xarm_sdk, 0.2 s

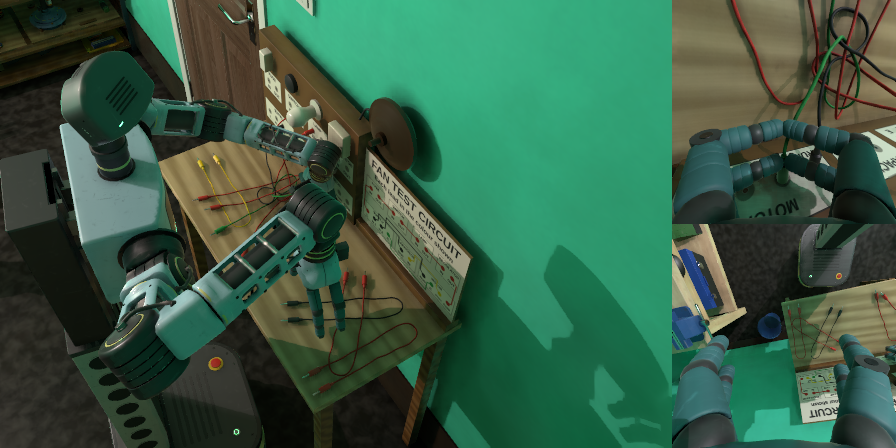R 314 -356 436, 0 0 -100, 0 100 0, 112, tips 19 -66 131, 19 66 131, -19 66 131, -19 -66 131. L 514 197 51, 2 36 -93, -21 91 34, 0, tips 19 5 110, 19 -7 111, -19 -8 108, -19 8 108. Base. Camera 103 -936 1382, 25 59 -77, 93 -37 2
right.set_servo_cartesian([313.8, -356.2, 436.1, 179.9, -0.1, 180.0])
right.set_gripper_position(850)
right.move_thumb(18.6, -65.9, 131.2)
right.move_index(18.6, 65.7, 131.2)
right.move_middle(-18.6, 65.7, 131.2)
right.move_ring(-18.6, -65.7, 131.2)
left.set_servo_cartesian([513.6, 196.9, 50.8, 159.8, 5.4, -168.8])
left.set_gripper_position(0)
left.move_thumb(18.6, 4.6, 110.2)
left.move_index(18.6, -6.5, 110.7)
left.move_middle(-18.6, -8.1, 107.9)
left.move_ring(-18.6, 8.3, 108.3)
base.move(0.0, 0.0, 0.0)

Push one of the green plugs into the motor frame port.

right.set_servo_cartesian([314.7, -355.8, 435.9, 179.9, -0.1, 180.0])
left.set_servo_cartesian([516.3, 198.3, 50.6, 159.8, 5.4, -168.7])
left.move_thumb(18.6, 3.1, 107.7)
left.move_index(18.6, -2.2, 106.8)
left.move_middle(-18.6, -7.4, 107.1)
left.move_ring(-18.6, 7.5, 107.0)
base.move(0.2, 0.0, 0.0)
